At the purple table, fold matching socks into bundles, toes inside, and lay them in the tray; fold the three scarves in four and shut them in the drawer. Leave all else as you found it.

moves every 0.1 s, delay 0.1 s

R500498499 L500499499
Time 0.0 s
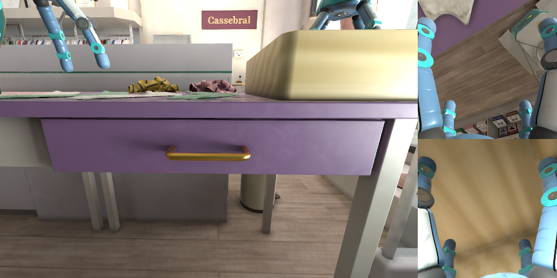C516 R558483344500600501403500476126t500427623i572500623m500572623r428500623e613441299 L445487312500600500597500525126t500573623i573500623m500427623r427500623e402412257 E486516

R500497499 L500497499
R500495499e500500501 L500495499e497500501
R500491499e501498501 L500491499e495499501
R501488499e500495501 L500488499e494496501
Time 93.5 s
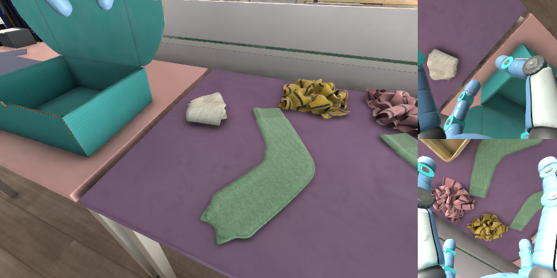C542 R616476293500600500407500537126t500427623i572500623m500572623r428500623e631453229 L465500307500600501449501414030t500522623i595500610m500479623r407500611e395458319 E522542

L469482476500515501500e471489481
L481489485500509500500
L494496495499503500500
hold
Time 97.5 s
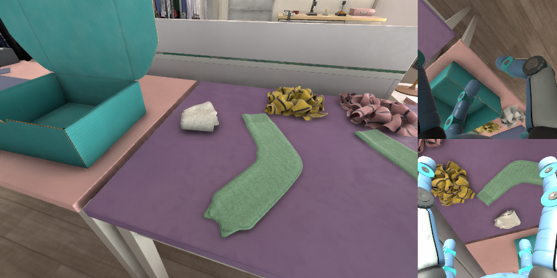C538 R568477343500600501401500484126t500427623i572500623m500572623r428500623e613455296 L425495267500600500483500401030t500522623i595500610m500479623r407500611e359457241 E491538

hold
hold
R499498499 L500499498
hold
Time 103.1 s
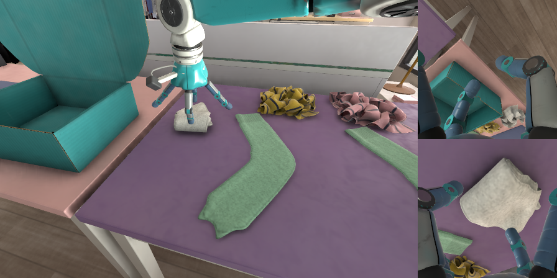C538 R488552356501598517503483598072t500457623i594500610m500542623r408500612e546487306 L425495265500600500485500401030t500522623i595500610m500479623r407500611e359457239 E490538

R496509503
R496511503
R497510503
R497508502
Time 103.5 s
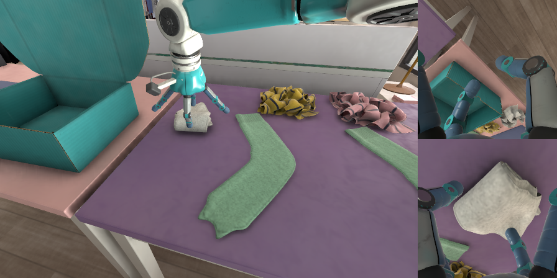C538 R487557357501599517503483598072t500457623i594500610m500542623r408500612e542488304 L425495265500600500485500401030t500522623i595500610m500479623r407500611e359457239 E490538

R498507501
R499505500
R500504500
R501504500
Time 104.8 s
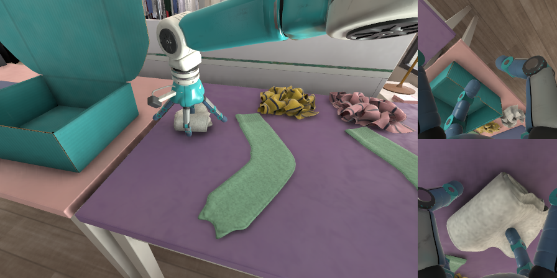C538 R486563358501599517503483598072t500457623i594500610m500542623r408500612e536491301 L425495265500600500485500401030t500522623i595500610m500479623r407500611e359457239 E490538

R501500500
R500501500
hold
R500499499
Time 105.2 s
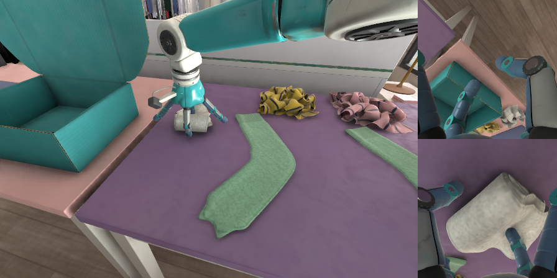C538 R486564358501599517503483598072t500457623i594500610m500542623r408500612e536491301 L425495265500600500485500401030t500522623i595500610m500479623r407500611e359457239 E490538

hold
hold
R500500499
R500501499
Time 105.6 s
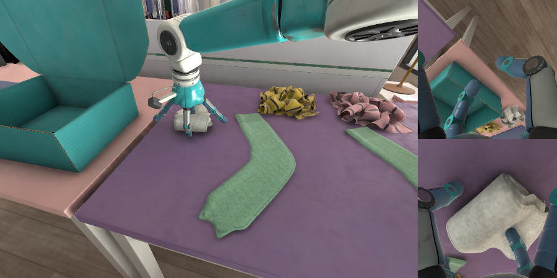C538 R486564358501598517503483598072t500457623i594500610m500542623r408500612e536491300 L425495265500600500485500401030t500522623i595500610m500479623r407500611e359457239 E490538

hold
hold
Rm500501500
hold
R500499499
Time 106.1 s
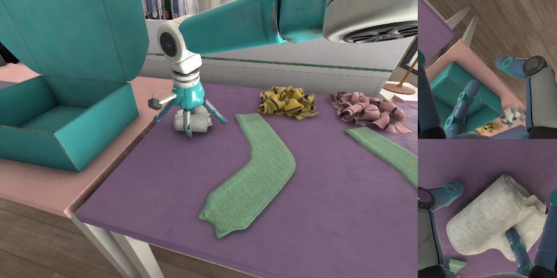C538 R486565358501598517503483598072t500457623i594500610m500542623r408500612e535491300 L425495265500600500485500401030t500522623i595500610m500479623r407500611e359457239 E490538

R500500499
R500501499
hold
R501500500
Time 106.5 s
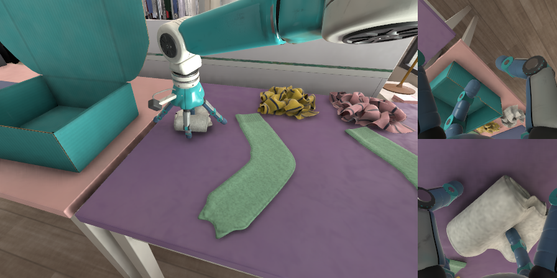C538 R486565358501598517503483598072t500457623i594500610m500543623r408500612e535492300 L425495265500600500485500401030t500522623i595500610m500479623r407500611e359457239 E490538

hold
R500499499
hold
R500500499
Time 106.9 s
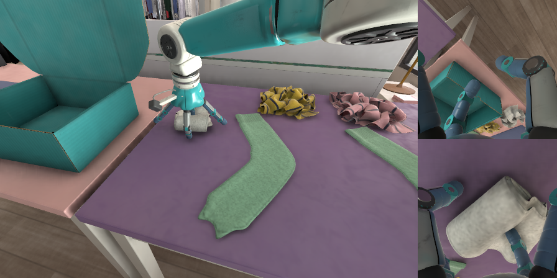C538 R486566358501598517503483598072t500457623i594500610m500543623r408500612e534492300 L425495265500600500485500401030t500522623i595500610m500479623r407500611e359457239 E490538

R500501499
hold
hold
Rt500503500i502500498m500497500
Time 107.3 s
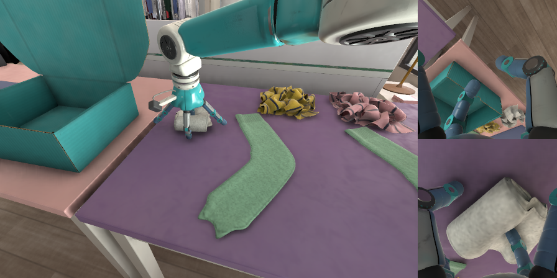C538 R486566358501598517503483598072t500458623i594500610m500543623r408500612e534492300 L425495265500600500485500401030t500522623i595500610m500479623r407500611e359457239 E490538

Rt500512500m500488500
hold
Rt500512500m500488500
R501500499t500512500m500487500
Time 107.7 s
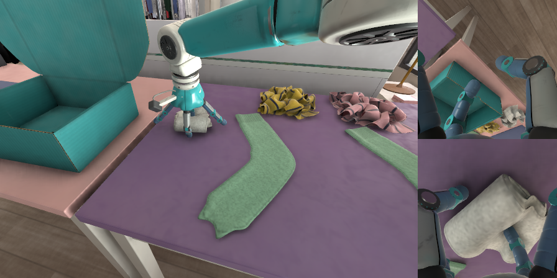C538 R486566358501598517503483598057t500466623i594500611m500537623r408500612e534492299 L425495265500600500485500401030t500522623i595500610m500479623r407500611e359457239 E490538

Rt500512500m500487500
Rt500513500m500487500
Rt500505498i502500498m500491497
Rt500514493i500500499m500475490r498500498
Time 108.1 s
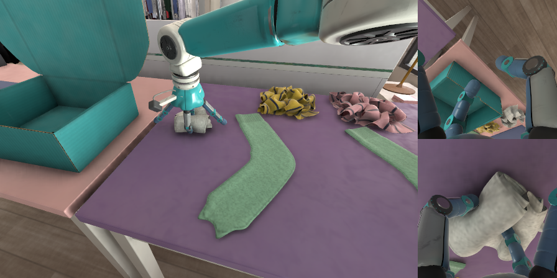C538 R486566358501598518503482598037t500480624i594500611m500529625r408500612e534492300 L425495265500600500485500401030t500522623i595500610m500479623r407500611e359457239 E490538

Rt500521487i498500502m500464480r501500501
Rt500522487i496500504m500465479r503500503
Rt500516490i495500504m500473483r504500503
Rt500514491i495500503r504500503
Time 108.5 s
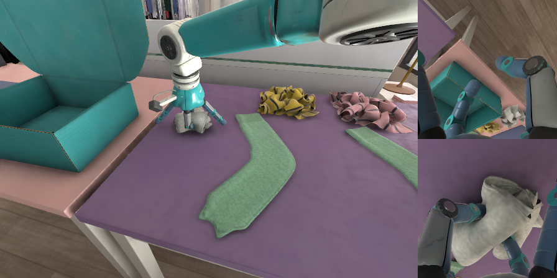C538 R486566358501598518503482598012t500491619i591500613m500516620r410500614e534492300 L425495265500600500485500401030t500522623i595500610m500479623r407500611e359457239 E490538

Ri495500503r504500503
hold
Ri494500503
Ri494500503
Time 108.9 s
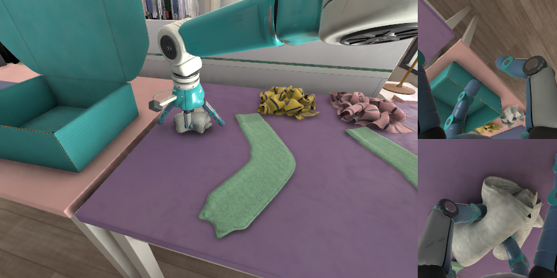C538 R486566358501598518503482598012t500491619i585500617m500516620r414500617e534492300 L425495265500600500485500401030t500522623i595500610m500479623r407500611e359457239 E490538

R500501499i494500503
Ri494500503
hold
hold
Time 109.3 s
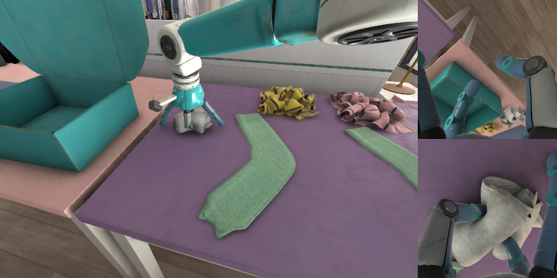C538 R486566358501598518503482598012t500491619i578500620m500515620r415500618e533492299 L425495265500600500485500401030t500522623i595500610m500479623r407500611e359457239 E490538

hold
hold
hold
hold
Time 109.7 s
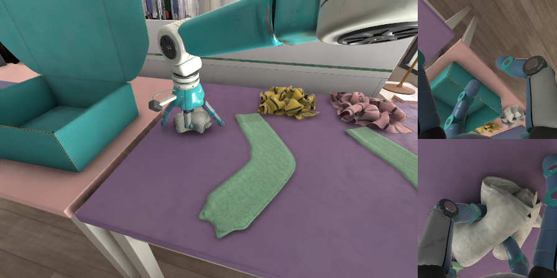C538 R486566358501598518503482598012t500491619i576500622m500515620r415500618e533492299 L425495265500600500485500401030t500522623i595500610m500479623r407500611e359457239 E490538

hold
hold
hold
hold
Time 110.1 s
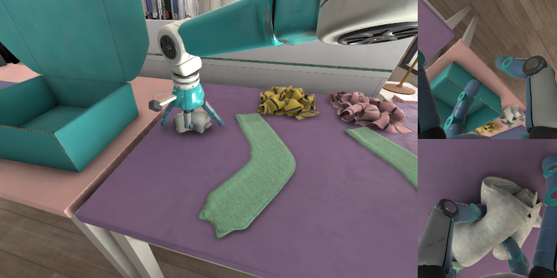C538 R486566358501598518503482598012t500491619i576500622m500515620r415500618e533492299 L425495265500600500485500401030t500522623i595500610m500479623r407500611e359457239 E490538

hold
hold
R500502499
hold
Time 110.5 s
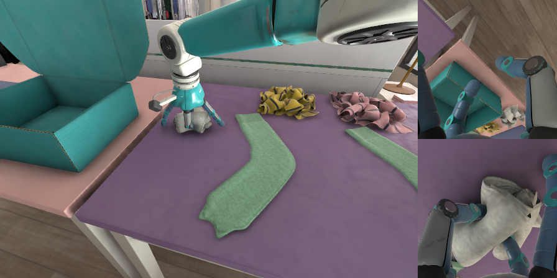C538 R486566358501598518503482598012t500491619i576500622m500515620r415500618e533492299 L425495265500600500485500401030t500522623i595500610m500479623r407500611e359457239 E490538

R500501498
hold
hold
hold
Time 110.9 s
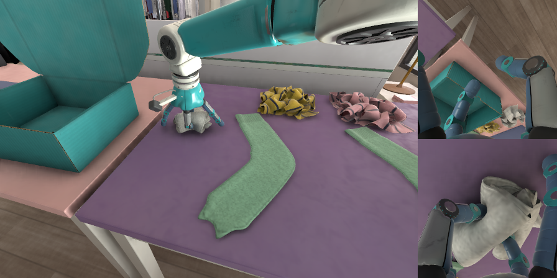C538 R486566359501598518503482598011t500491619i576500622m500515620r415500618e533491299 L425495265500600500485500401030t500522623i595500610m500479623r407500611e359457239 E490538

hold
R501498499
R501494499
R501492499t500515491
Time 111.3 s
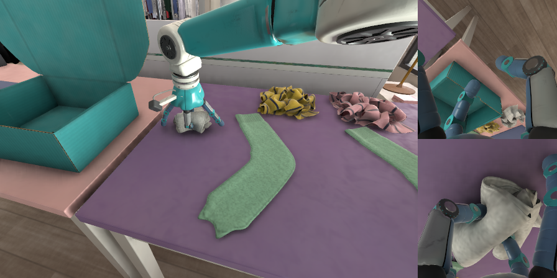C538 R486566359501598518503482598011t500491619i576500622m500515620r415500618e533491299 L425495265500600500485500401030t500522623i595500610m500479623r407500611e359457239 E490538

R501491499
R501490499
R501490499m500474483
R501490500t500516490
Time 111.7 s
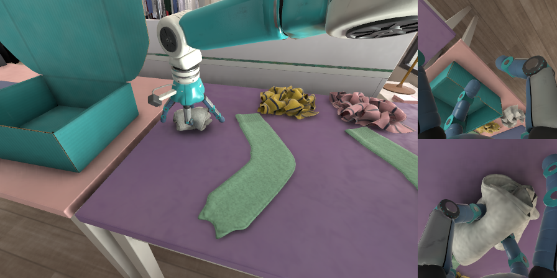C538 R486562358501598517503483598011t500491619i576500622m500515620r415500618e536490301 L425495265500600500485500401030t500522623i595500610m500479623r407500611e359457239 E490538

R500490500
R500490499
R501489499
R502485498t500515490m500475483
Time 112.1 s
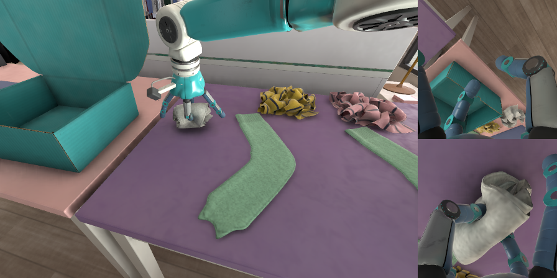C538 R486559358501598517503483598010t500491620i576500622m500515620r415500618e539489303 L425495265500600500485500401030t500522623i595500610m500479623r407500611e359457239 E490538

R503482496m500475484
R504479496t500514491m500476485
R503478495e514489507
R503478495
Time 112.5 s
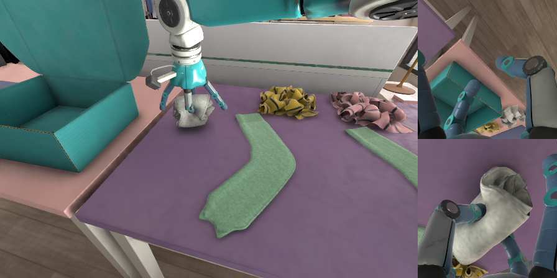C538 R487552358501598517503483598011t500491620i576500622m500515621r415500618e544487306 L425495265500600500485500401030t500522623i595500610m500479623r407500611e359457239 E490538

R504479495m500477485
R503479495t500514492m500477486
R503480496t500513492m500478486
R502487497
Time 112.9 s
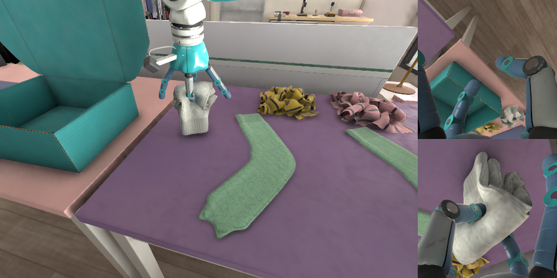C538 R489543356501598517503483598011t500491620i576500622m500515621r415500618e549482308 L425495265500600500485500401030t500522623i595500610m500479623r407500611e359457239 E490538

Rt500513492m500478487
Rm500479487
Rt500512493m500479488
Rm500480488
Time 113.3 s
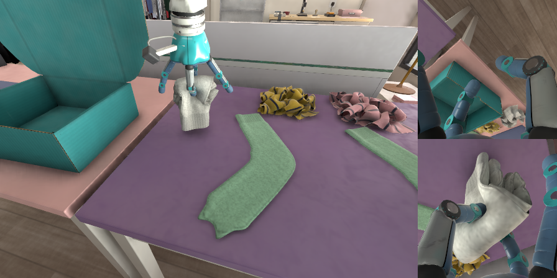C538 R489540355501598517503483598011t500491620i576500622m500515621r415500618e551481309 L425495265500600500485500401030t500522623i595500610m500479623r407500611e359457239 E490538

R500498499
Rt500512493m500481489
hold
hold
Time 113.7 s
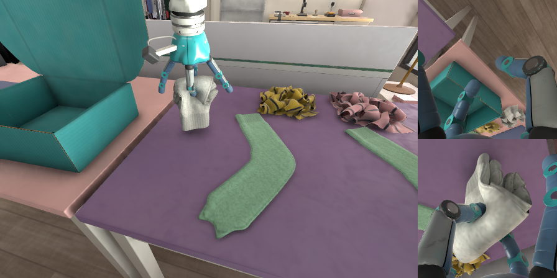C538 R489540355501599517503483598011t500490621i576500622m500515621r415500618e550481309 L425495265500600500485500401030t500522623i595500610m500479623r407500611e359457239 E490538

Rt500511494m500482490
hold
hold
hold
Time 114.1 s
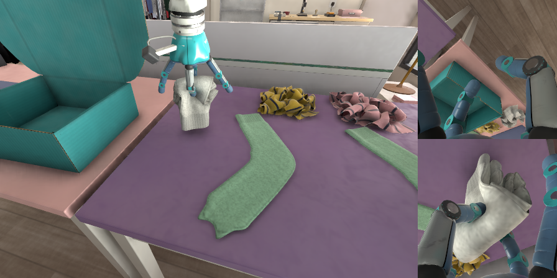C538 R489540355501599517503483598012t500490621i576500622m500515621r415500618e550481309 L425495265500600500485500401030t500522623i595500610m500479623r407500611e359457239 E490538

Rm500483490
Rt500510494m500483491
hold
Rm500484491
